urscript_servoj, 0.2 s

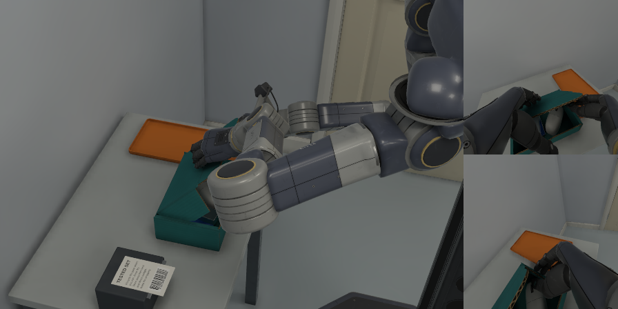R joints -3 -5 -25 100 -43 -63 132, 490 -109 136, 70 37 -60, 30 -93 -23, 13, tips 15 29 125, 21 56 127, 4 57 125, -13 56 121, -28 57 109. L joints 31 79 -114 107 29 -51 112, 460 -3 192, -3 -41 -91, -100 -1 3, 96, tips 15 9 124, 21 -102 125, 4 -102 125, -13 -103 122, -27 -100 105. Torso joints 652. Base. Camera 184 1006 1121, 19 -72 -66, -96 -26 1
servoj([-0.0572, -0.0815, -0.4416, 1.7516, -0.7499, -1.0911, 2.3125]) # right
rq_move(220) # right
set_thumb([0.015, 0.029, 0.125]) # right
set_index([0.021, 0.056, 0.127]) # right
set_middle([0.004, 0.057, 0.125]) # right
set_ring([-0.013, 0.056, 0.121]) # right
set_little([-0.028, 0.057, 0.109]) # right
servoj([0.5391, 1.3770, -1.9935, 1.8594, 0.5036, -0.8927, 1.9601]) # left
rq_move(0) # left
set_thumb([0.015, 0.009, 0.124]) # left
set_index([0.021, -0.102, 0.125]) # left
set_middle([0.004, -0.102, 0.125]) # left
set_ring([-0.013, -0.103, 0.122]) # left
set_little([-0.027, -0.100, 0.105]) # left
set_torso([0.652])
set_base([0.000, 0.000, 0.0000])

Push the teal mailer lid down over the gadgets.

servoj([-0.0570, -0.0805, -0.4415, 1.7519, -0.7500, -1.0918, 2.3120]) # right
rq_move(207) # right
set_thumb([0.015, 0.031, 0.124]) # right
set_index([0.021, 0.063, 0.125]) # right
set_middle([0.004, 0.062, 0.126]) # right
set_ring([-0.013, 0.064, 0.121]) # right
set_little([-0.027, 0.066, 0.109]) # right
servoj([0.5393, 1.3766, -1.9939, 1.8596, 0.5028, -0.8929, 1.9606]) # left
rq_move(2) # left
set_index([0.021, -0.103, 0.126]) # left
set_ring([-0.013, -0.103, 0.121]) # left
set_little([-0.028, -0.102, 0.104]) # left
